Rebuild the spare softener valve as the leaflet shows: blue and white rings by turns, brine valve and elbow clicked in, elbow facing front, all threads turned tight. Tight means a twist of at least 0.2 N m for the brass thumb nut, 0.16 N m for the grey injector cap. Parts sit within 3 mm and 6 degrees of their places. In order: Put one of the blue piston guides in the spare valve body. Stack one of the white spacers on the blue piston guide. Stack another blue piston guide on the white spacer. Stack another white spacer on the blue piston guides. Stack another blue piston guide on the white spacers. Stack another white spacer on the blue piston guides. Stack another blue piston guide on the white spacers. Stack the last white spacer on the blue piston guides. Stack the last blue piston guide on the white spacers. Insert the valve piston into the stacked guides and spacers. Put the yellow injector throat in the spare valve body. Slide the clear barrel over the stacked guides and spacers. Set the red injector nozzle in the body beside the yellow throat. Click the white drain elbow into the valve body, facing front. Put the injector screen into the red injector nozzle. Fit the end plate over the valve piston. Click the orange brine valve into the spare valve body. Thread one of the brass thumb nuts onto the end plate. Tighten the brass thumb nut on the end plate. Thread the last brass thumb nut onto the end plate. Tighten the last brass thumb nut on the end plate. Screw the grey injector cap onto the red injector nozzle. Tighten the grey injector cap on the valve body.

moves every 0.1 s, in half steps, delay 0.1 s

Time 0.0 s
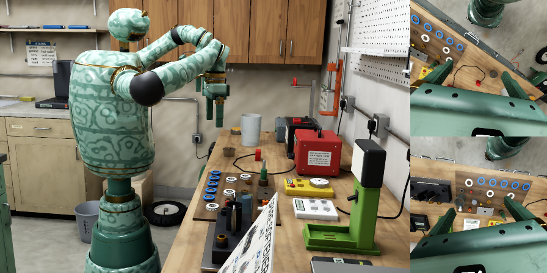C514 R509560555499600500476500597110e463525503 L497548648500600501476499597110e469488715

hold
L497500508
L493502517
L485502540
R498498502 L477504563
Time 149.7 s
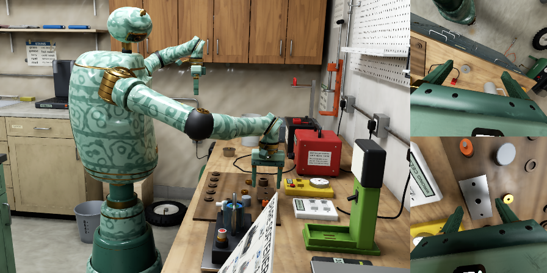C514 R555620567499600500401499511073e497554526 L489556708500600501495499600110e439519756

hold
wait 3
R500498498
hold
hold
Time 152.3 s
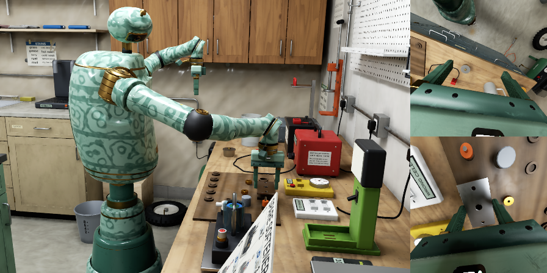C514 R555617566500600500401500512060e497554525 L489556708499600501495499600110e439519756

R471420434
R464438415
R460454404
R457466399
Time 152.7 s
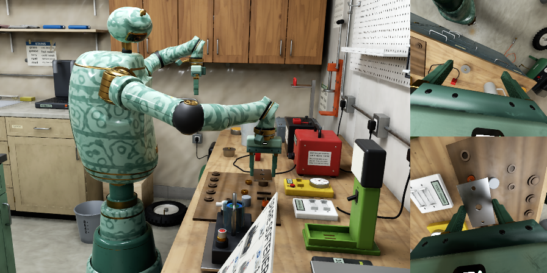C514 R548603551500600500401500511060e491546512 L489556708499600501495499600110e439519756

R455468399
R455468399
R455468399
R457468397
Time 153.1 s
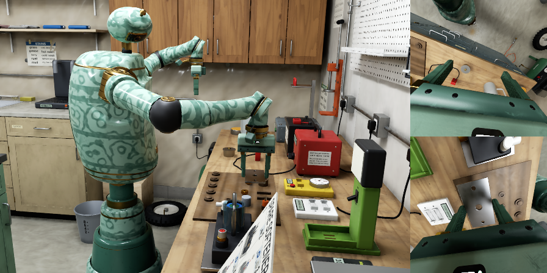C514 R539596530500600500401500511060e477541498 L489556708499600501495499600110e439519756

R457468397500498500500
R455468399
R455468399
R456468403
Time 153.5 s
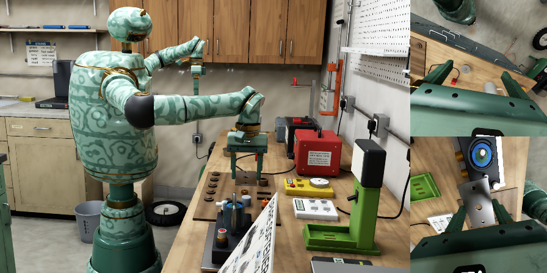C514 R530590509500600500400500510060e463537489 L489556708499600501495499600110e439519756

R459472408
R468488427
R477504447
R489518472
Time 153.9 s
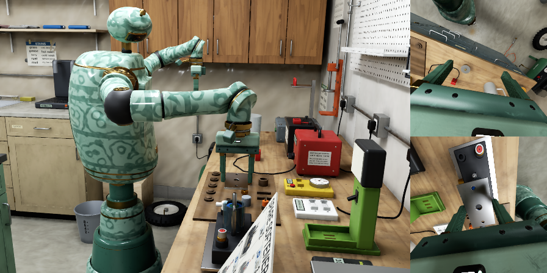C514 R522586491500600500400500510060e451534484 L489556708500600501495499600110e439519756

R496522489
R498516498
hold
hold
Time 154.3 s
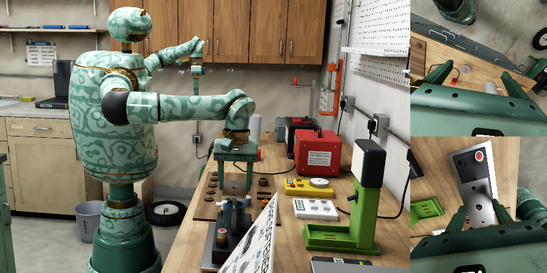C514 R522590489499600500400499510060e450534484 L489556708499600501495499600110e439519756

hold
hold
hold
R500498502
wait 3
R500506500500498500500
R500516500
R500524500
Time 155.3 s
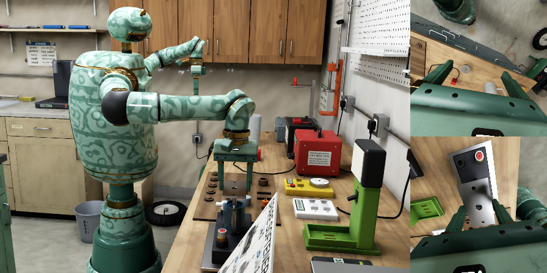C514 R522591489500600500400500509060e450534484 L489556708500600501495499600110e439519756

R500524500
R500520500
R498514502
R498506502
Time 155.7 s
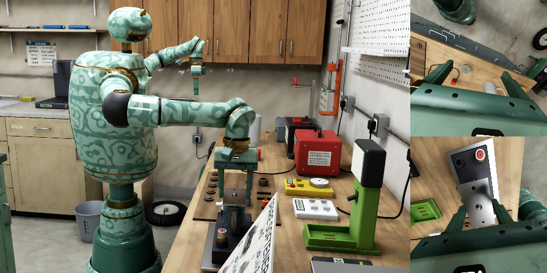C514 R522596489499600500400499509060e450535484 L489556708500600501495499600110e439519756

hold
hold
R500506500
R500512500
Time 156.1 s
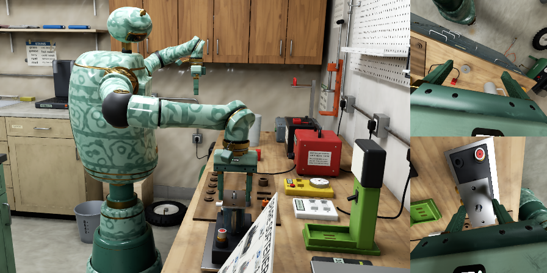C514 R522597489500600500400500509060e450535484 L489556708500600501495499600110e439519756

R500512500
R498510502
hold
hold
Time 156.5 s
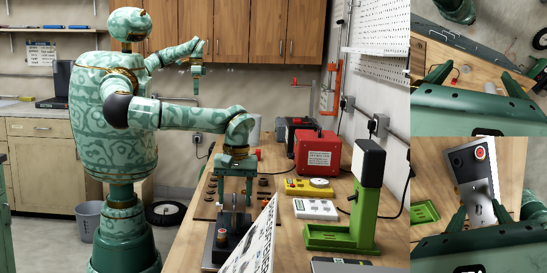C514 R522600489500600500400500509060e450536484 L489556708500600501495499600110e439519756

hold
R500500500500500500510
R500500500500500500509
hold
hold
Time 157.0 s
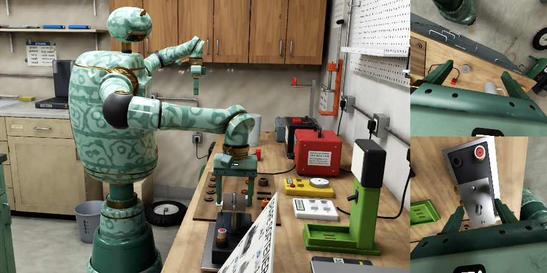C514 R522600489500600500400500509070e450536484 L489556708500600501495499600110e439519756

R500498500
R500488500
R498472500
R498450500
